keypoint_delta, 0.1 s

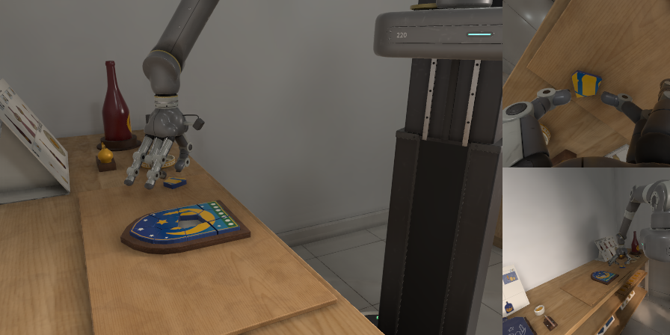R -216 346 1016, -1 100 -3, -43 -3 -90, 49, tips 0 -37 159, 30 124 157, 0 35 161, -30 124 157. Camera 387, 0 31 95, 100 1 0

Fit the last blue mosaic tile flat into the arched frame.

R500505500502501504497500496t500500500i500500500m500500500r500500500
